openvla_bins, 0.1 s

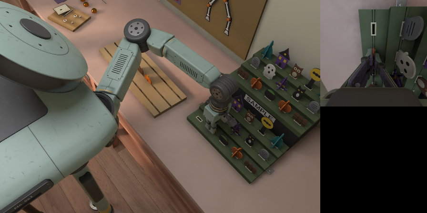R 201 79 1098, 0 56 83, 79 -50 34, 2. Base. Camera 1800, 1 -56 -83

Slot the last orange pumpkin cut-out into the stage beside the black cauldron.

128 128 128 128 128 128 37 128 128 128
